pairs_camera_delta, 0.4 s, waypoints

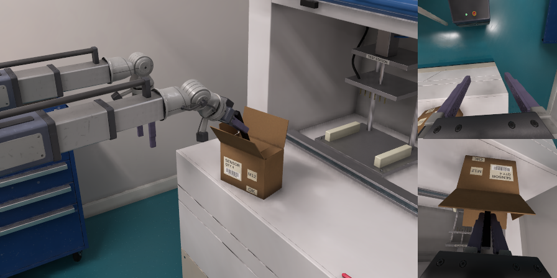R 91 -31 1370, 53 32 79, -74 -29 61, 15. L -194 -3 1513, 2 89 45, -53 -37 76, 80. Camera 792, -2 -89 -45

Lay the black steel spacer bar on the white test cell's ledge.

R: position x=-11 y=-36 z=-63 rotation rx=+7.9 ry=+5.5 rz=-14.8 grip=-15 | L: position x=+0 y=+0 z=+0 rotation rx=+0.0 ry=+0.0 rz=+0.0
